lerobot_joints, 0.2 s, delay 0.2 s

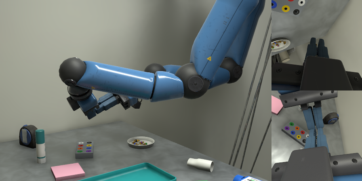R joints -45 11 86 -7 -34 -31, 533 220 130, 68 59 -43, 71 -41 58, 7. L joints 22 20 82 48 -106 40, 554 233 114, 15 -71 -68, 71 -41 58, 7. Torso joints 703. Camera 66 1224 390, 31 -93 -18, -95 -32 0
{"right_j1.pos": -45.3, "right_j2.pos": 11.4, "right_j3.pos": 86.4, "right_j4.pos": -7.4, "right_j5.pos": -33.5, "right_j6.pos": -31.4, "right_grip.pos": 8, "left_j1.pos": 21.8, "left_j2.pos": 19.6, "left_j3.pos": 82.2, "left_j4.pos": 48.1, "left_j5.pos": -105.5, "left_j6.pos": 39.7, "left_grip.pos": 7, "t1.pos": 703.5}

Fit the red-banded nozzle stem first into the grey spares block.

{"right_j1.pos": -45.3, "right_j2.pos": 11.4, "right_j3.pos": 86.3, "right_j4.pos": -7.5, "right_j5.pos": -33.5, "right_j6.pos": -31.3, "right_grip.pos": 0, "left_j1.pos": 21.8, "left_j2.pos": 19.7, "left_j3.pos": 82.1, "left_j4.pos": 48.2, "left_j5.pos": -105.5, "left_j6.pos": 39.6, "left_grip.pos": 21, "t1.pos": 703.5}
